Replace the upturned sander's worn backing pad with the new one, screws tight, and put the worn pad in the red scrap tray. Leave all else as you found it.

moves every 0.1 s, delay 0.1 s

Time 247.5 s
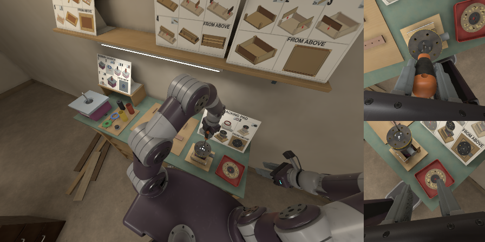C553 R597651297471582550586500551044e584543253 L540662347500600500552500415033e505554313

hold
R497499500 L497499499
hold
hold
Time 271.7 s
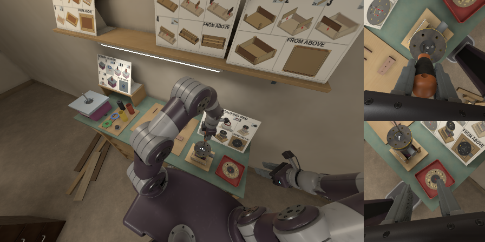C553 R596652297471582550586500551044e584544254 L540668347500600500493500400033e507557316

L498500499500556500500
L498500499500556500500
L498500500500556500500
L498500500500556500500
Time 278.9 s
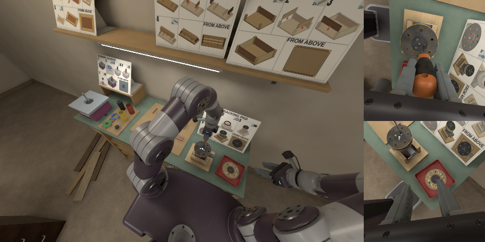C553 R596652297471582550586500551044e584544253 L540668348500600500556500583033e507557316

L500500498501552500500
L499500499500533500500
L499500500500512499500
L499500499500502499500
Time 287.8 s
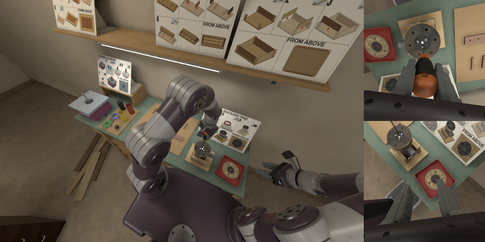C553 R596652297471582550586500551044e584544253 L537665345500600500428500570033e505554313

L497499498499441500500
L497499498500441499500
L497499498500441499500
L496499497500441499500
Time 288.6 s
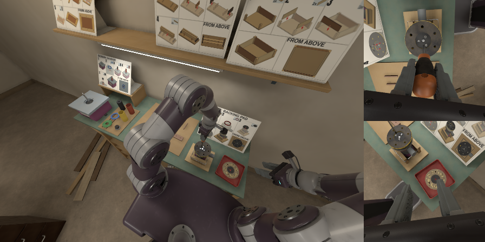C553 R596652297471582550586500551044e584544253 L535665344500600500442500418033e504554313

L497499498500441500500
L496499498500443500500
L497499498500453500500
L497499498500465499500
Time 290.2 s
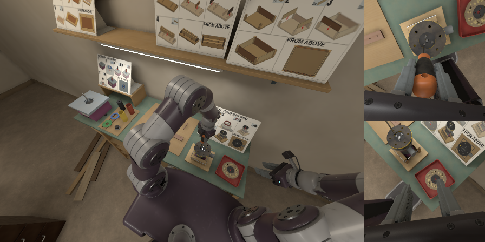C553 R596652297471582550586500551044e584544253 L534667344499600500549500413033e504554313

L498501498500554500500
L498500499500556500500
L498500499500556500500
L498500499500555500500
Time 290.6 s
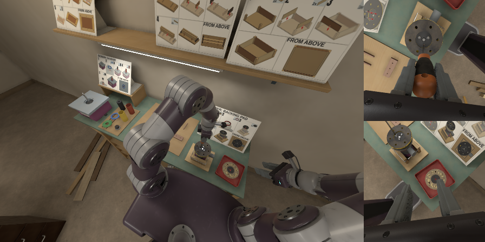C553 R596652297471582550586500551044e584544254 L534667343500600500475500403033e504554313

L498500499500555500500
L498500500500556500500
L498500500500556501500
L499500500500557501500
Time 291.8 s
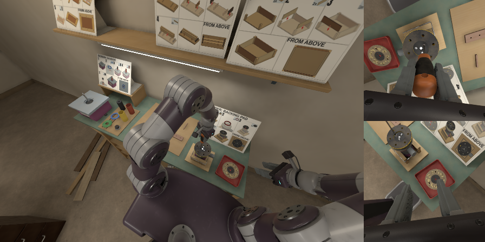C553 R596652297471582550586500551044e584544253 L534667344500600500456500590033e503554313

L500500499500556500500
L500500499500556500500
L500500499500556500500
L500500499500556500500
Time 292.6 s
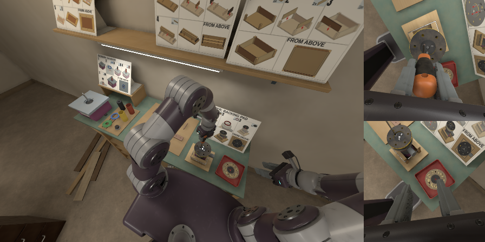C553 R596652297471582550586500551044e584544253 L534667344499600501590500544033e504554313

L499500499499502499500
hold
hold
L499497499500492500500
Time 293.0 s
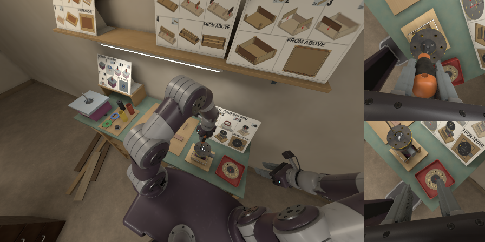C553 R596652297471582550586500551044e584544253 L534667344500600500592500539033e504554313

L499493500500481500500
L498493500499465499500
L498497500499451499500
L497499499500444500500
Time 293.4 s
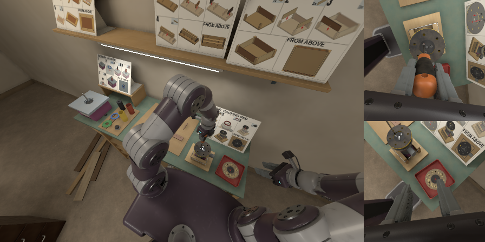C553 R596652297471582550586500551044e583544253 L534665344500600500572500570033e503553313

L498499499500443500500
L498499498500443500500
L498499498499443500500
L498499498499443499500
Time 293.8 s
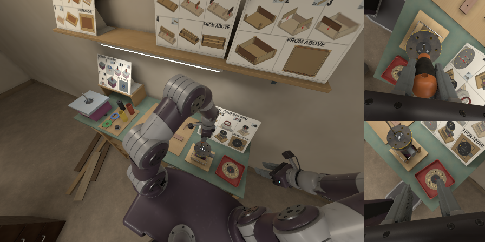C553 R596652297471582550586500551044e584544253 L534665344499600500497500600033e503553312

L498499499500443499500
L499499499500443500500
L499499499500443500500
L499499498500443499500
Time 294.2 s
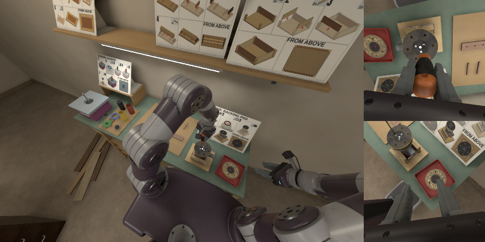C553 R596652297471582550586500551044e584544253 L534665344499600500424500565033e503553312

L499499498500442499500
L499499498500443499500
L500499499500443499500
L500499499500443499500
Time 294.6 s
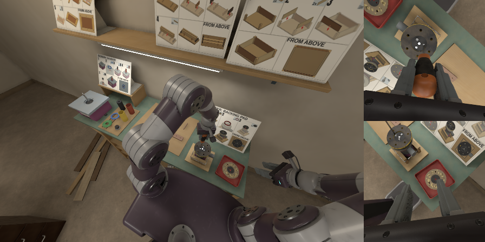C553 R596652297471582550586500551044e584544253 L533666343500600500401500488033e503553312

L500499499500442499500
L499499499500442500500
L499499499499442500500
L500499499500443499500
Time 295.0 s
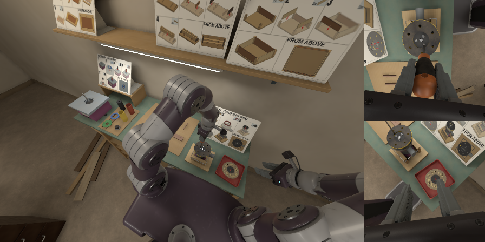C553 R596652297471582550586500551044e584544253 L534666343499600500442500418033e503553312

L500499500500443499500
L499499500500443499500
L499499500500445500500
L499503499500457500500
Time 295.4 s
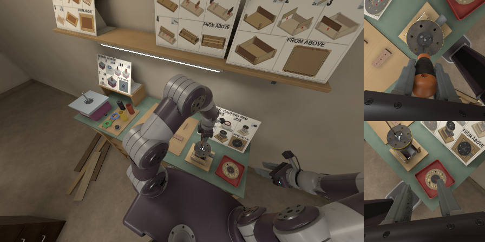C553 R596652297471582550586500551044e583544253 L534666343500600500521500402033e503553312

L499505499500476500500
L499504499500509500500
L498501499500539500500
L498500498500553500500
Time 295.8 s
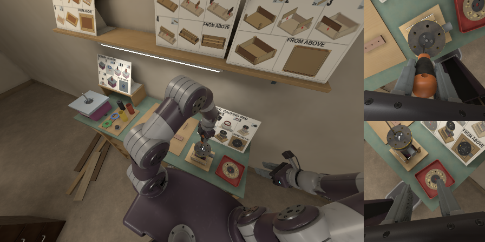C553 R596652297471582550586500551044e583544253 L534667343499600500534500406033e504554313

L498500498500556500500
L498500499500556500500
L498500499500556500500
L498500499500556501500
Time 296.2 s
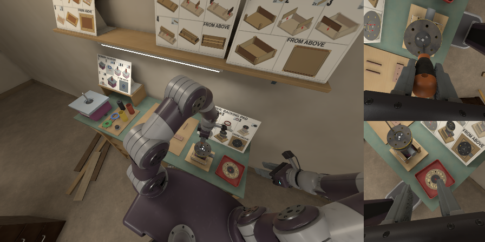C553 R596652297471582550586500551044e584544253 L534667343500600500456500410033e504554313

L498500500500556501500
L498500500500556501500
L498500500500556500500
L498500500500556500500
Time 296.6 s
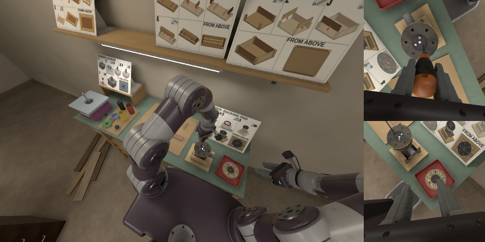C553 R596652297471582550586500551044e584544253 L534667343500600500405500470033e503554313

L498500500500556500500
L499500500501555501500
L499500500501556501500
L499500500501556500500
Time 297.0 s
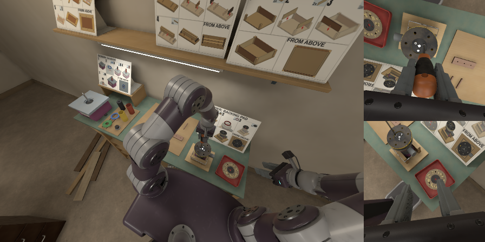C553 R596652297471582550586500551044e584544253 L534667343500600500413500549033e503554313

L499500500500555500500
L500500500500556500500
L500500500500556500500
L500500499501556500500
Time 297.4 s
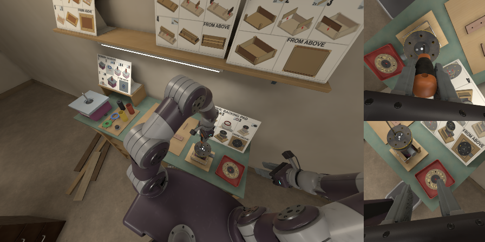C553 R596652297471582550586500551044e584544253 L534667344500600500476500597033e504554313

L500500499501556500500
L500500499500556500500
L500500499500556500500
L500500499500556500500
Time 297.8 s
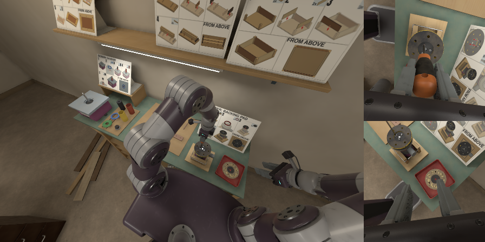C553 R596652297471582550586500551044e584544254 L534667344499600500553500585033e504554313

L500500499500553500500
L499500499500534500500
L499500498500513499500
hold
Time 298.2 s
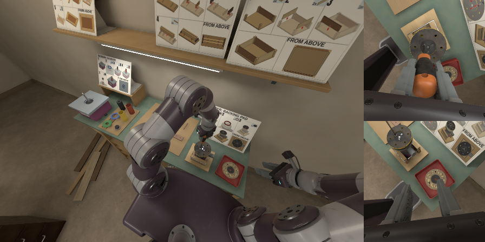C553 R596652297471582550586500551044e584544253 L534667344499600500592500539033e504554313

L499500499
L499500499499498500500
L499496500499492500500
L499493500499482500500
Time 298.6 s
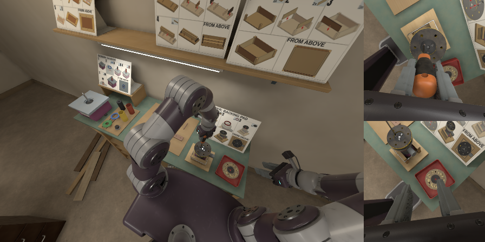C553 R596652297471582550586500551044e584544253 L534667344500600500591500541033e504554313

L498493500499465499500
L498497499500451499500
L497499498500444500500
L498499499500443500500
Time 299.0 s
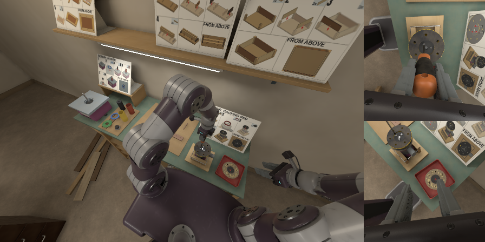C553 R596652297471582550586500551044e584544253 L534666344500600500557500582033e503553313

L498499499500443500500
L498499499499443500500
L498499498499443499500
L499499498500443499500
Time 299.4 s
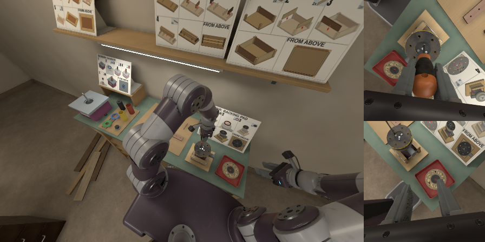C553 R596652297471582550586500551044e583544253 L533665344500600500477500597033e503553312

L499499498500443500500
L499499499500443500500
L499499499500442499500
L499499498500442499500
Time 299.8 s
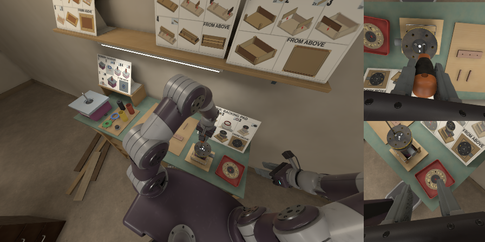C553 R596652297471582550586500551044e584544253 L534666343500600500413500548033e503553312

L499499498500443499500
L499499499500443499500
L500499499499443499500
L500499499499443499500
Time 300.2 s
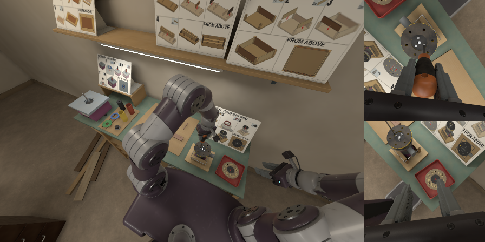C553 R596652297471582550586500551044e584544253 L534666343500600500405500468033e503553312

L500499499500443500500
L499499499500443500500
L499499499500442500500
L499499500500442499500
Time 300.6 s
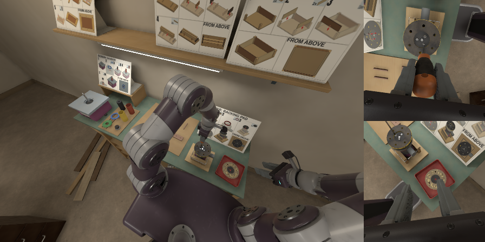C553 R596652297471582550586500551044e583544253 L534666343500600500460500408033e503553312

L500499500500443499500
L499500500500445500500
L499503500500458500500
L499505499500476500500
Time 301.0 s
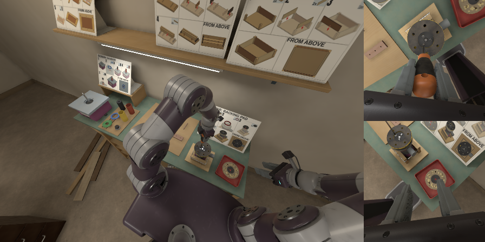C553 R596652297471582550586500551044e584544253 L534666343500600500538500407033e503554312

L499504499500509500500
L499501498500539500500
L498500498500554500500
L498500498500556500500
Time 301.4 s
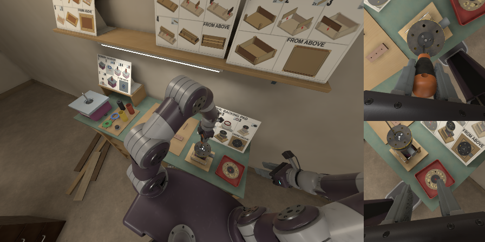C553 R596652297471582550586500551044e584544253 L534667343500600500515500401033e504554313

L498500499500556500500
L498500499500556500500
L498500500500556500500
L498500500500555501500
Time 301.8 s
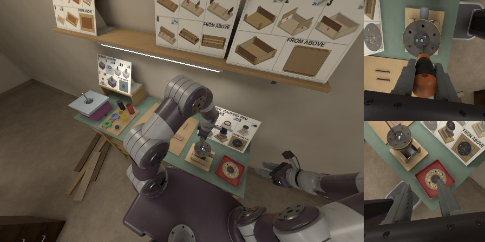C553 R596652297471582550586500551044e584544253 L534667343500600500438500421033e504554313

L498500500500556501500
L498500500501556500500
L498500500501556500500
L499500500500556501500
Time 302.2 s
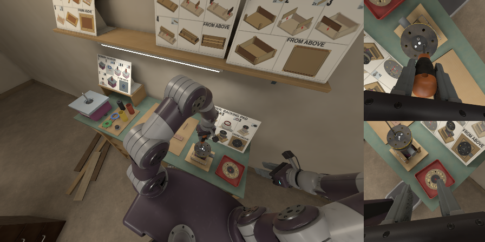C553 R596652297471582550586500551044e584544254 L533667343500600500400500490033e503554313

L499500501500556501500
L499500500500556500500
L499500500501556500500
L499500500501556500500
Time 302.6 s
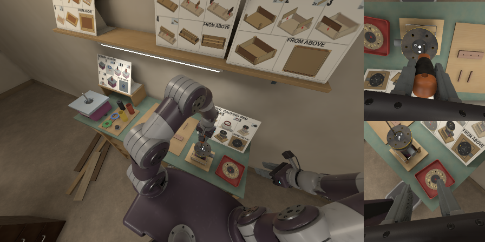C553 R596652297471582550586500551044e584544253 L533667343500600500425500566033e504554313

L500500500501555500500
L500500500500556500500
L500500500500556500500
L500500499500556500500
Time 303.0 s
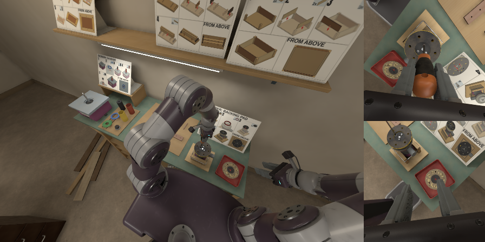C553 R596652297471582550586500551044e584544253 L534667344499600500496500600033e504554313

L500500499501556500500
L500500499501555500500
L500500499500556500500
L500500499500552500500
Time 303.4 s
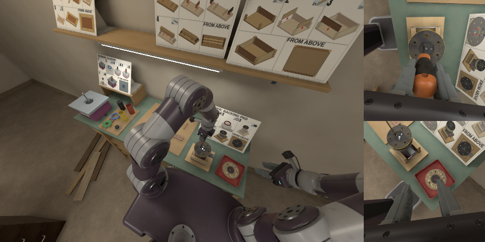C553 R596652297471582550586500551044e584544254 L534667344499600500570500572033e504554313

L499500499500533499500
L499500499500513499500
hold
hold
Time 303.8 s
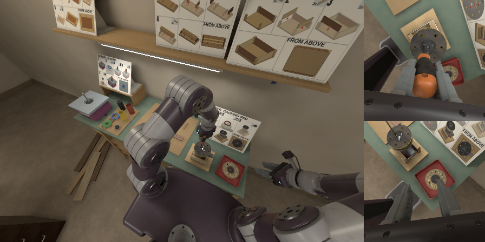C553 R596652297471582550586500551044e584544253 L534667344500600500592500539033e504554313

L499496499500492500500
L498493500500481499500
L498494500500465499500
L498497500499451499500
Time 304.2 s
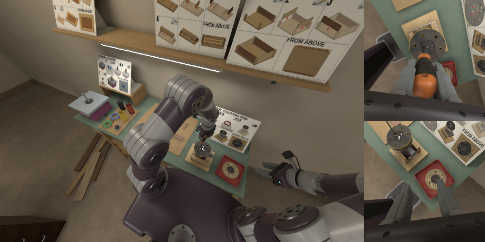C553 R596652297471582550586500551044e583544253 L534666344500600501584500555033e503554313

L498499499499444500500
L498499499499443500500
L498499499500443500500
L498499499500443500500
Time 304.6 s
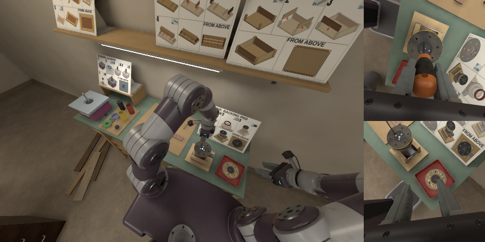C553 R596652297471582550586500551044e584544253 L534666344500600500518500598033e503554313

L498499498500443499500
L498499498500443499500
L498499498499443499500
L499499498499443499500
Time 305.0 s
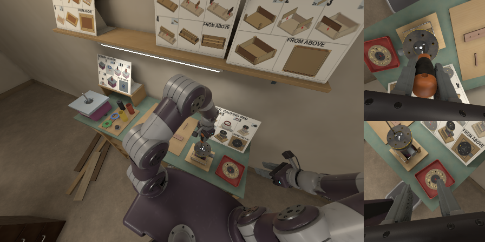C553 R596652297471582550586500551044e584544253 L533666344500600500440500580033e503553312

L500499499500443500500
L500499499500443500500
L499499498500443499500
L499499498500442499500
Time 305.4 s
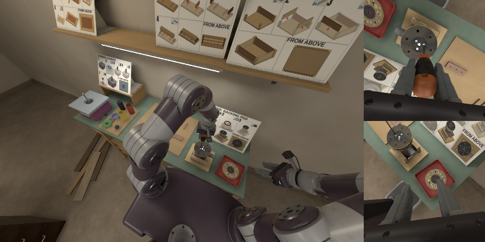C553 R596652297471582550586500551044e583544253 L534666343500600500400500509033e503553312

L499499499500442499500
L500499499500443499500
L500499499500443499500
L500499499500442500500
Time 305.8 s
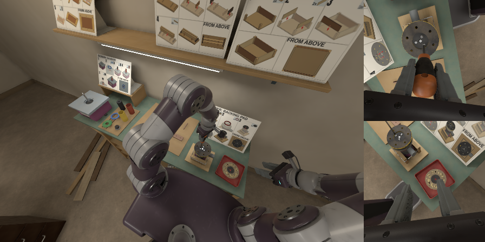C553 R596652297471582550586500551044e584544253 L534666343500600500426500432033e503553312

L500499500500443500500
L499499500500443499500
L499499499500443499500
L499500499500445499500
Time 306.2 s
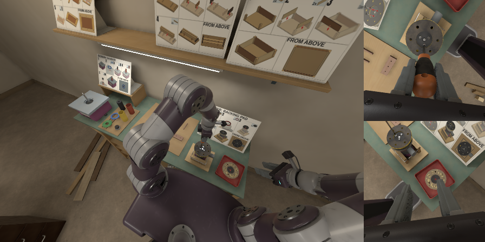C553 R596652297471582550586500551044e583544253 L534666343500600500500500400033e503553312

L499502500500457500500
L499505500500476500500
L499504499500509500500
L499501499500539500500
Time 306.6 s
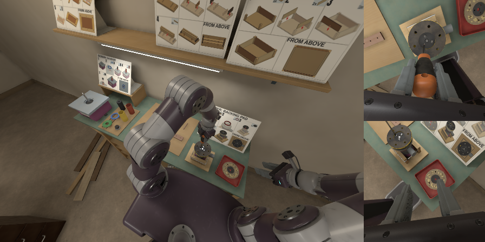C553 R596652297471582550586500551044e584544253 L534667343500600500548500412033e504554313

L498500498500553500500
L498500498500556500500
L498500499500556500500
L498500499500556500500
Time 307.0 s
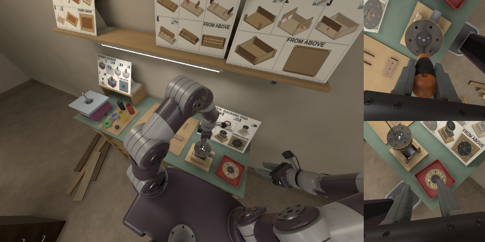C553 R596652297471582550586500551044e584544254 L534667343500600500475500403033e504554313

L498500499500556500500
L498500500500556501500
L498500500500556501500
L498500500500555500500
